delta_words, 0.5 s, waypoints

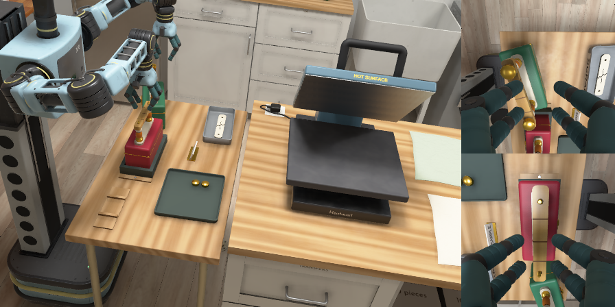R -210 858 1335, 0 100 0, -99 0 12, 31, tips 18 -24 131, 19 23 131, -19 23 131, -19 -23 131. L -175 829 1635, 0 100 0, 99 0 -13, 35, tips 18 26 131, 19 -25 131, -19 -25 131, -19 25 131. Base. Camera 1090, 5 61 79, 100 -9 0

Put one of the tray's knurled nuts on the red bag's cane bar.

R right 69 up 10 near 19 ccw 24 open 4t500497501i500503501m500504501r500497501 L right 0t500499500i500500500m500500500r500500500 B500500500
